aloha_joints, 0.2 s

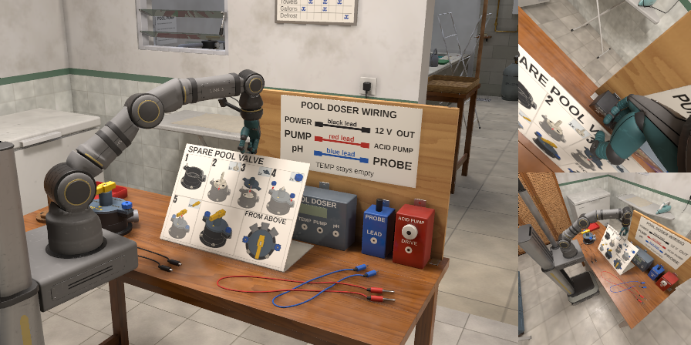R joints 15 44 -12 44 14 87 -31, 536 -161 257, -50 -4 -87, 86 12 -50, 8, tips 15 25 90, 15 54 91, 5 37 63. Torso joints 577. Base. Camera -690 -1181 725, 75 59 -31, 62 -79 0
[0.264, 0.765, -0.216, 0.770, 0.237, 1.527, -0.534, 0.09, 0.015, 0.025, 0.090, 0.015, 0.054, 0.091, 0.005, 0.037, 0.063, 0.577, 0.000, 0.000, 0.000]

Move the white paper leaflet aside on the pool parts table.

[0.263, 0.727, -0.215, 0.859, 0.240, 1.478, -0.550, 0.10, 0.015, 0.024, 0.090, 0.014, 0.054, 0.091, 0.005, 0.037, 0.062, 0.577, 0.000, 0.000, 0.000]
